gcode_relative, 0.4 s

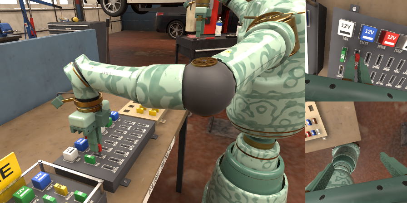R 331 -241 300, 0 0 -100, 0 -100 0, 110. L 485 474 74, 0 0 -100, 0 -100 0, 8. Base. Camera 172 838 427, 33 -84 -43, -93 -36 -1

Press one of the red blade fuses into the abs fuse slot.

T2 G91 G1 X-0.2 Y-0.1 Z-18.1 A0.0 B0.0 C0.0 S0.0
